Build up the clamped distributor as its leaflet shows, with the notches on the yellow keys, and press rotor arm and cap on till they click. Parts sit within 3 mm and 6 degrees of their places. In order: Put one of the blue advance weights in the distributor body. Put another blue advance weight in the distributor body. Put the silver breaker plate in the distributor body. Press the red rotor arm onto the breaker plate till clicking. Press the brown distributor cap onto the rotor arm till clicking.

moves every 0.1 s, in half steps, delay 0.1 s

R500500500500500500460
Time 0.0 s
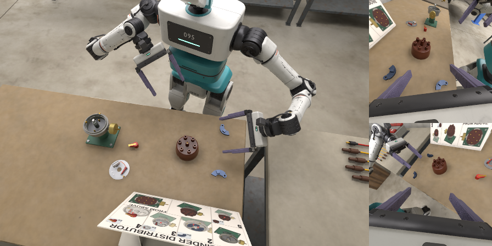C560 R481684400547575453412538472128e395679454 L538706354426565517492466594128e627689401

R496498497504500503460 L498486500502500500500
R489494492511498504460 L496464497506502501500
R482494486520498512460 L493434493508504502500
R476500479524500523460 L488402488508504502500
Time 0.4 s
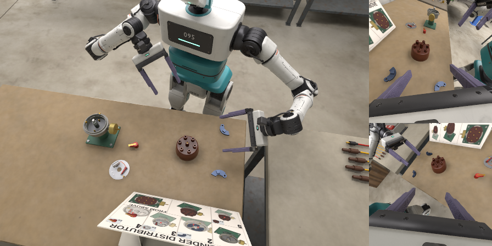C560 R479683398544581460410536474088e396675449 L537698353426563521494463593128e628685396

R476506479520500524460e509440453 L489386486506502501500
R479512484509500516460e497456485 L492382486
R483510491502502509472e494480501 L495384493500500502500
L498386498498500502500
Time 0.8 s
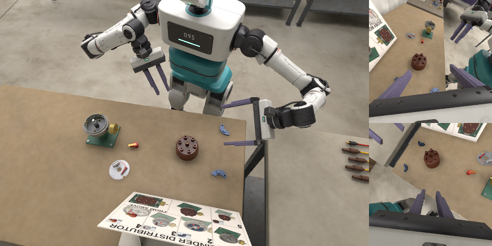C560 R474685394532589468406526478026e396666443 L535673351426563523495461592128e627669384

L502398498496498501500
L506410501492496500500
R500500500 L506430503492496500500
L503454505494498501500
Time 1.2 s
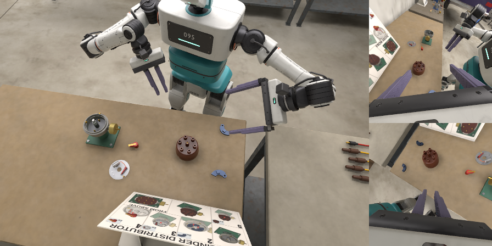C560 R474685394532589468406526478026e396666443 L536653351426564518493465593128e624661378

L502478502
hold
L500498498500500500500
hold
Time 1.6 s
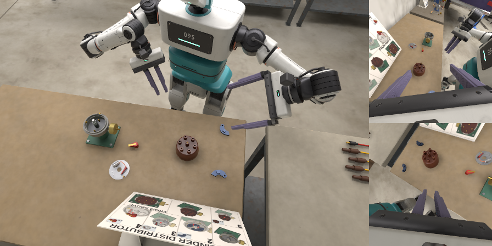C560 R474685394532589468406526478026e396666443 L537650351426565517492466594128e623661377

L500500500
hold
B500500504
B500500513
B500500526
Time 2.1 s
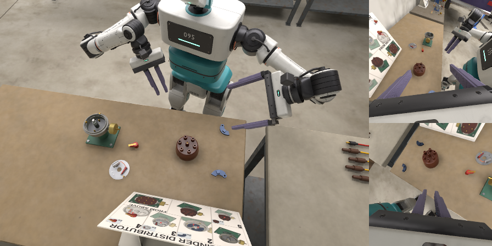C560 R475685394532589468406526477026e397666441 L538650351425565517492466594128e625661379

L502500500 B500500538
L504500501 B500500549
R502500498 B500500558
B500500566
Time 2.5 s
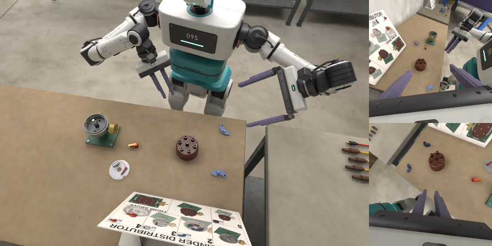C560 R485685389536589473410526465026e402666424 L553650355424565507480466592128e637661396

B500500571
B500500574
B500500575
B500500573
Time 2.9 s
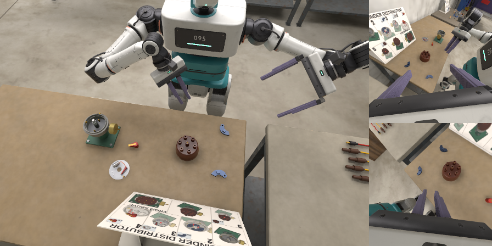C560 R504685383541589481420526446026e415666398 L577650365424564490460466585128e650661424

B500500569
B500500562
B500500554
B500500544
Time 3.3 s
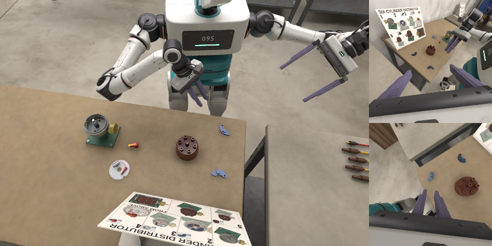C560 R521685382544589490432526431026e431666380 L597650379428564475443466575128e656661450

B500500533
R498500500 B500500521
B500500509
R498500500 L498500498
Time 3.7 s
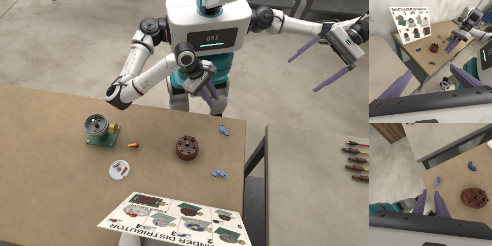C560 R529685382545589494439526425026e437666373 L605650386430564468437466570128e657661460

hold
hold
hold
R501506486496494501500
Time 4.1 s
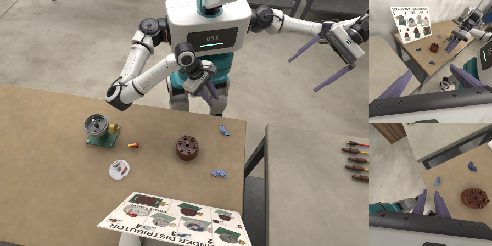C560 R529685382545589494439526425026e437666374 L604650386430565469437466570128e657661459

R504514470489486504500
R507522454484474509500
R507528444479462512500
R507528440477456514500
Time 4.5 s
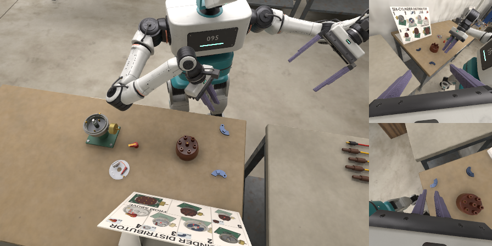C560 R530689375542591492450516415026e438667373 L604650386430565468437466570128e657661459

R507528442477454514500
R506528446479452514500
R506526450481450515500
R506524450483450515500
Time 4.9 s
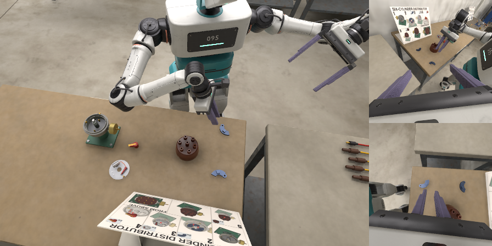C560 R531695362534594492483497401026e442666372 L604650386430565468437466570128e657661459

R505522452485450515500
R505522454485448513500
R504522456485448513500
R502520456487448514500
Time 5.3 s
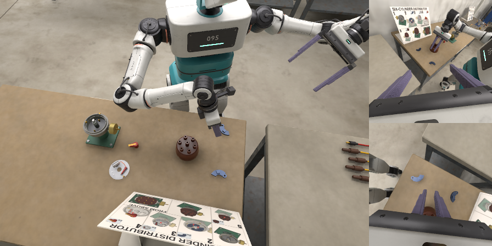C560 R532701352527596493524487404026e447664370 L604650386430565468437466570128e657661459

R502518458487448514500
R502518458489448514500
R502518458489446514500
R502518460491446513500
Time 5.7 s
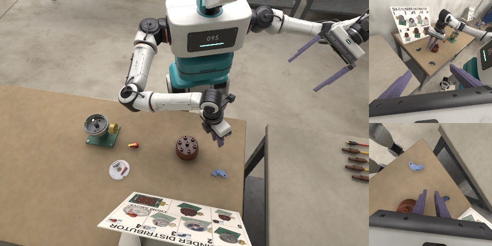C560 R533705342518598494561484422026e454661369 L604650386431565468437466570128e657661459

R500516459493448513500
R500516459494448511500
R500516459494448511500
R500516459496448511500
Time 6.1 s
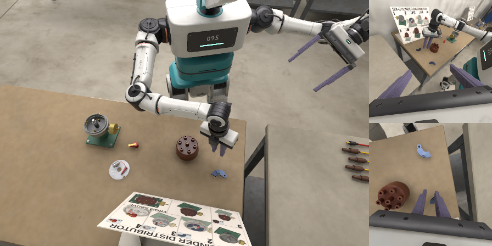C560 R533709333511599496588488453026e461658368 L604650386431565468437466570128e657661459

R500516459498448512500
R500516459498450510500
R498514459498454508500
R497514461501460506500
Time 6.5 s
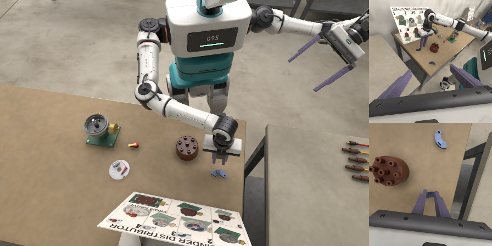C560 R533712324504600498599496490026e470655368 L604650386431565468437466570128e657661459

R498512467501468506500
R500508478501478504500
R501504486500486502500
hold
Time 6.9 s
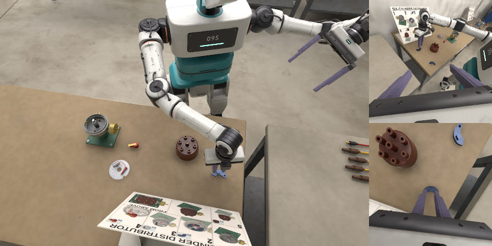C560 R532714318501600501599499512026e478653369 L604650386430565468437466570128e657661459

hold
hold
R504514503
R505528505
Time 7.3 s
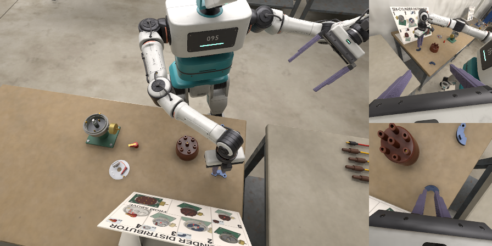C560 R533715317500600500599500513026e478654369 L604650386430565468437466570128e657661459

R505534505
R504532501
R502526500
R500518500500500500485
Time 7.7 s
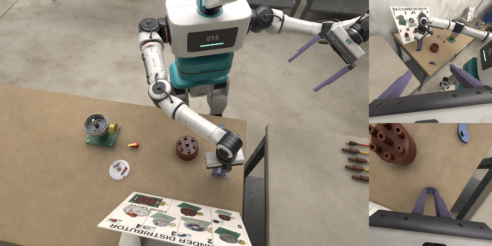C560 R533722318500600500599500513026e478657370 L604650386430565468437466570128e657661459

hold
R500502500
hold
R500498500
